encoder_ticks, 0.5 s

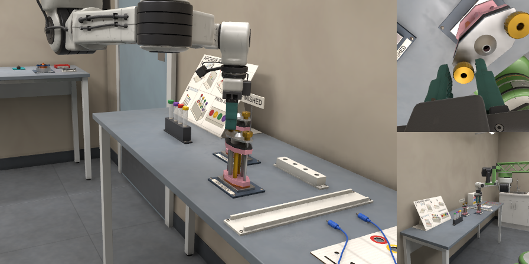R joints 78 95 -94 135 91 -84 88, 708 -136 997, 0 0 -100, -51 -86 0, 32. Torso joints 425. Base. Camera 188 -1089 1277, 39 88 -27, 92 -40 3
2936,3126,984,3585,3082,1092,3046,32,425,0,0,2048

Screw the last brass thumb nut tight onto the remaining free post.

2936,3120,988,3582,3083,1084,2327,32,424,0,0,2048
